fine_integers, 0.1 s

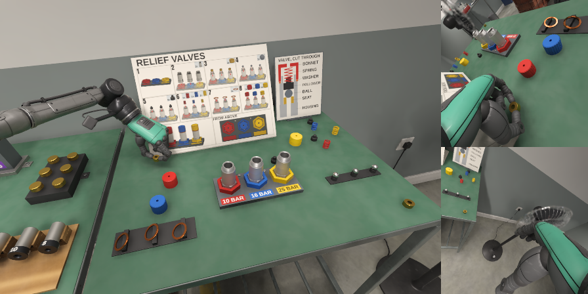R 327 -498 357, 0 1 -100, 100 1 0, 96, tips 15 -12 123, 21 106 124, 4 106 125, -13 107 122, -28 104 102. L 540 368 20, 0 1 -100, 0 100 1, 7, tips 18 -30 106, 18 -61 108, 6 -44 66, -10 -42 59, -22 -41 54. Base. Head 18 30. Camera 153 28 433, 74 26 -62, 30 -95 -5
32746,-49787,35721,-22074,-22268,-81,9600,1492,-1203,12306,2112,10564,12424,394,10633,12533,-1255,10668,12163,-2815,10435,10223,54015,36788,1952,-52,-31405,-147,730,1766,-3027,10609,1790,-6117,10798,616,-4398,6618,-972,-4187,5887,-2174,-4067,5364,0,0,0,3103,5243

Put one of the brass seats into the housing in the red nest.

32724,-49838,35711,-22074,-22267,-89,9600,1492,-1200,12307,2112,10562,12425,393,10631,12533,-1256,10666,12164,-2816,10434,10224,53588,33219,4203,-58,-31402,-145,514,1724,-3103,10542,1856,-5767,10638,617,-4378,6691,-976,-4168,5953,-2151,-4078,5379,-9,-23,-2,3097,5242
